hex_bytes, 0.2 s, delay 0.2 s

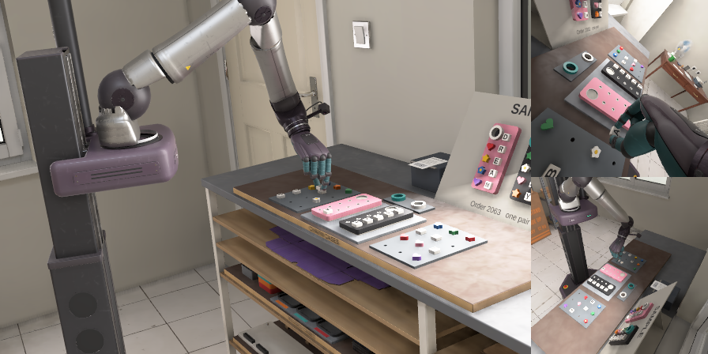R 84 556 1742, 0 100 0, 49 0 -87, 6, tips 15 32 125, 16 60 126, 7 45 63, -10 43 56, -22 41 51. Base. Camera 639, -3 29 96, 99 10 0

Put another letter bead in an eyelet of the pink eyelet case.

7AC972838800800800FFF800800800800800800800800800800800800800800800800800800
